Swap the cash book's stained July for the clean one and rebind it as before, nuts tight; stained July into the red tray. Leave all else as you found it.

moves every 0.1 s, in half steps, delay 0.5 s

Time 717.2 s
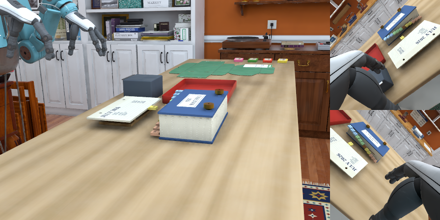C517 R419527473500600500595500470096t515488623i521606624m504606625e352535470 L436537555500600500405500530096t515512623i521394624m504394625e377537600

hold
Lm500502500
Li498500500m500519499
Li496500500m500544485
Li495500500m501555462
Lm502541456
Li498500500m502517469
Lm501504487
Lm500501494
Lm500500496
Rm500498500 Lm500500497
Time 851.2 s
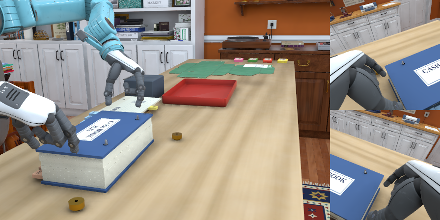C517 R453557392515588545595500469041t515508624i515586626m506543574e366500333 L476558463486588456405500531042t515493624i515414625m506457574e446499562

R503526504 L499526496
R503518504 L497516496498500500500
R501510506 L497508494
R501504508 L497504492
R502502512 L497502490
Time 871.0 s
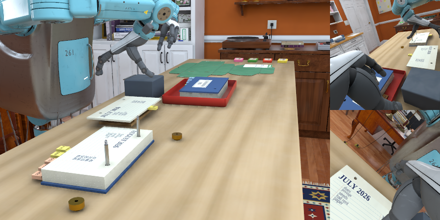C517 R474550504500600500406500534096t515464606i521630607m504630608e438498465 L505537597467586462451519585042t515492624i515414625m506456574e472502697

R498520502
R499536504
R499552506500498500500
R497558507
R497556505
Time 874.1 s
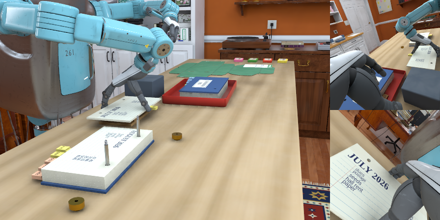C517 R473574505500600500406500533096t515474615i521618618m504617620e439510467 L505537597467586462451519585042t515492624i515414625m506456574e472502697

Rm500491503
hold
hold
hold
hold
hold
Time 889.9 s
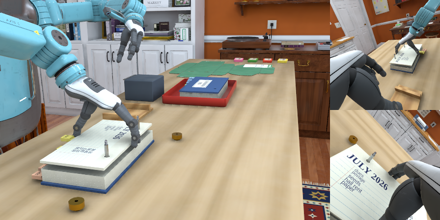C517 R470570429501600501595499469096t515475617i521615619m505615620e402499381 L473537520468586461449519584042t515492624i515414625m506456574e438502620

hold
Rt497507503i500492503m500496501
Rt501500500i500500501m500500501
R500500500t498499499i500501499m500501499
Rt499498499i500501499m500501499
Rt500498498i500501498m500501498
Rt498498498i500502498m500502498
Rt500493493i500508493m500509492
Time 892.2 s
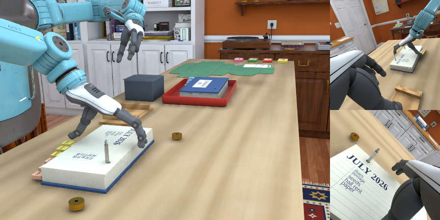C517 R470572429501600501595499469096t515463606i521630607m505631608e402501381 L473537520468586461449519584042t515492624i515414625m506456574e438502620

R500414500
R500428500
R500454500
R502480500
hold
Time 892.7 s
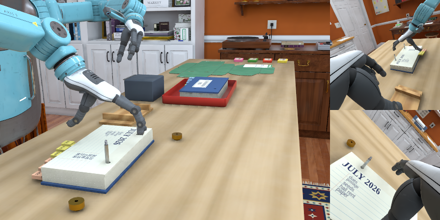C517 R470563429501600501595499469096t515463606i521630607m505631608e401495381 L473537520468586461449519584042t515492624i515414625m506456574e438502620

hold
hold
Rt500501500i499499501m500499500
Rt501505505i498494506m499481506
Rt502512511i496485512m499442501
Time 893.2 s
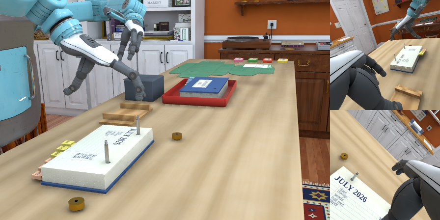C517 R470547429501600501595499469096t515463606i521630607m505631608e398487381 L473537520468586461449519584042t515492624i515414625m506456574e438502619

Rt502518514i495481514m501423478
Rt501518511i496482511m503439462
Rt500513506m502471469
Rt498507503m501492485
Rm500498494
Rm500499496
R502500500502500500500t500511501i500495501 L505502495500496500500
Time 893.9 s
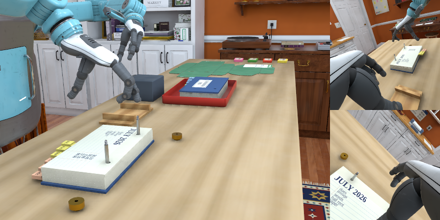C517 R470547429501600501595499469096t517474617i517617618m504573609e398487381 L473537520468586461449519584042t515492624i515414625m506456574e438502619

R506500497506502499500t500514501i500490501 L517506489502490502500
R513502492512502496500t500513501i500488501 L531512477505482503500
R520506487519500493500t500509501i500491500 L549518466507472503500
R524508486525500492500i500492499 L562522456507464505500
R526508486527500492500t500503498i500497499 L567524451507460507500
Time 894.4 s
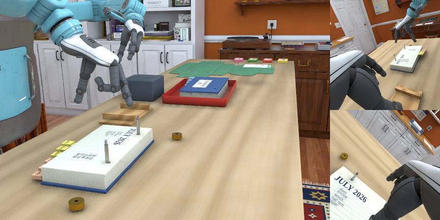C517 R470547429501600501595499469072t515487623i515605624m506544576e398487381 L473537520468586461449519584042t515492624i515414625m506456574e438502619

R528508484527500490500t500501499i500497499 L571524451507458507500
R528506484527502490500t500503500i500499500 L573524450507458507500e553468435
R526506486527500492500t500506500i500492500m500500499 L571524451507458507500
R526508486525500492500t500502500i500499500m500499500 L568524453505460507500
R523506488521500491500m500500501 L557520461505466507500
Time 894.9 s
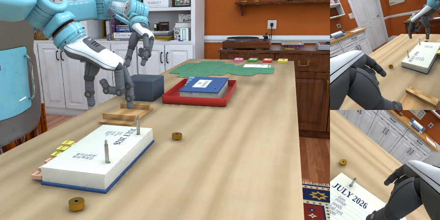C517 R474548427505599514595500469047t515504625i515589626m506544574e395491378 L483541513473587459432513573042t515492624i515414625m506456574e445499614

R515504490515502494500m500500501e491506495 L540514474503474506500
R507502493510502497500 L524508484502484502500
hold
hold
hold
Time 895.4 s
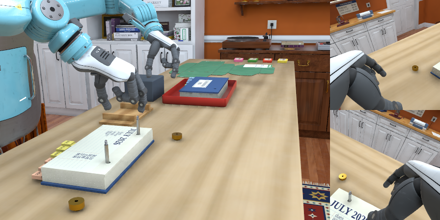C517 R482550424512592538595501468039t515509624i515582625m506544574e391498374 L502548500482588456410503543042t515492624i515414625m506456574e459493597

L500500500
hold
B500502500
B500508500
R502500502 B501517500
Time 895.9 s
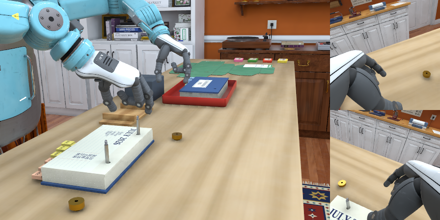C517 R484550423515588545595500468042t515508624i515585625m506544575e390499374 L508550496485588456405500532042t515492624i515414625m506456574e462493590

B501526501
B501534501
B502541501
B502547500
R500500502 B502553500
B502559501
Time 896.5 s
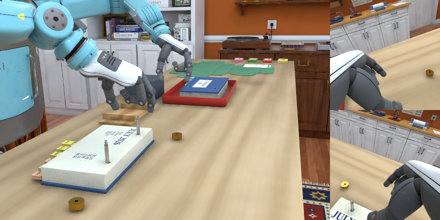C517 R486550428515588545595500468042t515508624i515585625m506544575e391499377 L510550500485589456405500532042t515492624i515414625m506456574e464493594

B502563502
B503565501
B503567501
B503568501
B503568501
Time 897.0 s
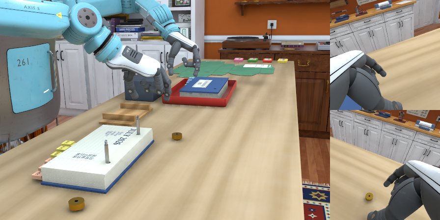C517 R495550452515588545595500468042t515508624i515585625m506544575e400500400 L519550525485589456405500532042t515492624i515414625m506456574e472493616

B502566501
B502564501
B502560501
B502556501
B502550501
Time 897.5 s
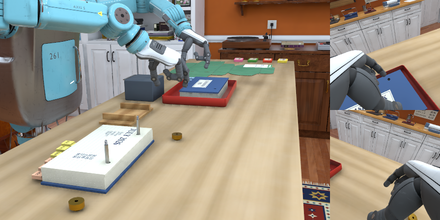C517 R508550488515588544595500468042t515508624i515585625m506544575e413500434 L532550561486588456405500531042t515492624i515414625m506456574e484493652

B502544501
B502537501
B501529500
B501521500
B501512500
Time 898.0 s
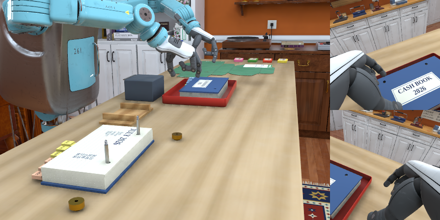C517 R520550521515588544595500469042t515508624i515585625m506544575e425499467 L543550594486588455405500531042t515492624i515414625m506456574e495493685

hold
hold
hold
hold
hold
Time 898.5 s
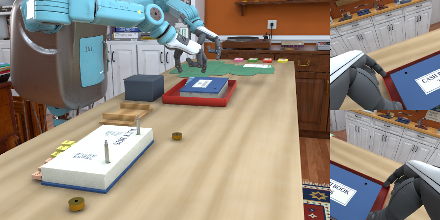C517 R526550537515588544595500469042t515508624i515585625m506544575e432499486 L549550610486588455405500531042t515492624i515414625m506456574e502493703

hold
hold
R500508500 L500508500
R502516502 L502516500
R504530501 L502530500
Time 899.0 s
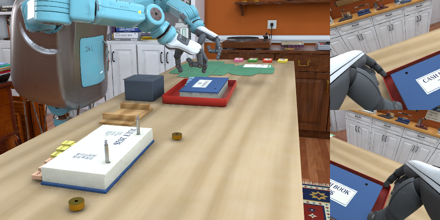C517 R526550537515588545595500469042t515508624i515585625m506544575e432499486 L549550610486588456405500531042t515492624i515414625m506456574e502493704

R504540501 L504540497
R505544503 L504544497
R504544501 L504542497
R504534501 L502534500
R504522501 L502522500
L502510500
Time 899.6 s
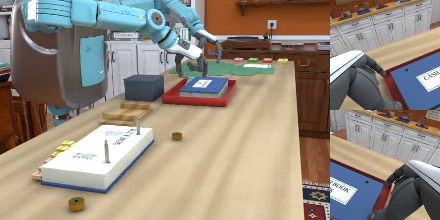C517 R527555537514588545595500469042t515508624i515585625m506544575e433501487 L550555610486588456405500531042t515492624i515414625m506456574e503495704

R500502500
hold
hold
R500508500 L500508498
R500518498 L499518494
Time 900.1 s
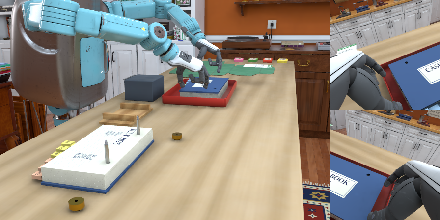C517 R528564538514588545595500469042t515508624i515585625m506544575e435506487 L550563609486588456405500531042t515492624i515414625m506456574e504500702

R498530498 L498528490e508510485
R498536498 L498534488
R498538498e505514503 L496536486
R500534498e505512503 L498534488
R500524500e505512503 L499524492
R501516504e502508502 L499516494
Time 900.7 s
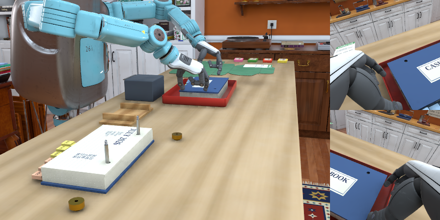C517 R528566538515588545595500469042t515508624i515585625m506544575e435507488 L550566608486588456405500531042t515492624i515414625m506456574e505501701

R503506506 L497508494
R503502508 L497504492
R502500510 L497500490
R502500514 L494500489
R502500516 L492500485
